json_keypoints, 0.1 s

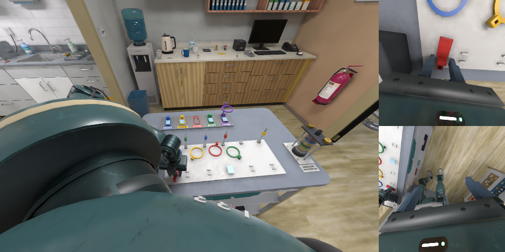R 351 -224 409, 0 0 -100, 0 -100 0, 110. L 221 297 36, 0 0 -100, 68 -74 0, 36. Base. Head 46 44. Camera 86 60 595, 50 52 -69, 72 -69 0
{"right": {"points": [351.2, -224.2, 528.6, 351.2, -159.1, 408.6, 351.2, -289.1, 408.6]}, "left": {"points": [221.8, 297.6, 156.0, 240.3, 276.7, 36.1, 202.7, 317.6, 36.0]}, "base": [0.0, 0.0, 0.000], "head": [0.811, 0.767]}

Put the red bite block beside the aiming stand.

{"right": {"points": [351.2, -224.1, 528.5, 351.2, -159.1, 408.5, 351.2, -289.1, 408.5]}, "left": {"points": [221.8, 297.6, 156.3, 233.2, 284.4, 36.3, 209.8, 309.8, 36.3]}}
